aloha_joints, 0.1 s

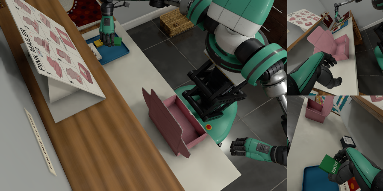R joints 58 68 -23 84 102 -89 -46, 527 -402 927, -4 3 -100, 57 82 0, 46, tips 15 14 124, 21 75 126, 4 76 125, -13 75 121, -28 71 109. L joints 6 57 49 106 108 -108 -48, 372 431 968, 9 -15 -98, -48 86 -18, 47, tips 15 -16 124, 21 -78 125, 4 -78 125, -13 -78 121, -28 -81 109. Torso joints 163. Base. Camera 869 471 1884, -27 -43 -86, -85 52 1
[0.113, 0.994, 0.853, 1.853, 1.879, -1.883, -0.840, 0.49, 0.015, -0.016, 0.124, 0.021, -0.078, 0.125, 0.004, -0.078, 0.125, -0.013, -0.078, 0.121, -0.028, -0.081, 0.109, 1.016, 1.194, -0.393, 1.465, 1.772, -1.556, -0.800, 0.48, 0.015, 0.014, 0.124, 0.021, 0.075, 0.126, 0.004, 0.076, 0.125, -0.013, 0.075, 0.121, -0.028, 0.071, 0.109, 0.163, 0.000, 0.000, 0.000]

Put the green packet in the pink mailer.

[0.113, 0.994, 0.852, 1.852, 1.879, -1.883, -0.841, 0.49, 0.015, -0.015, 0.124, 0.021, -0.077, 0.125, 0.004, -0.078, 0.125, -0.013, -0.078, 0.121, -0.028, -0.081, 0.109, 0.920, 1.250, -0.368, 1.743, 1.755, -1.410, -0.504, 0.33, 0.016, 0.033, 0.122, 0.021, 0.065, 0.124, 0.004, 0.072, 0.125, -0.013, 0.073, 0.121, -0.028, 0.071, 0.109, 0.163, 0.000, 0.000, 0.000]
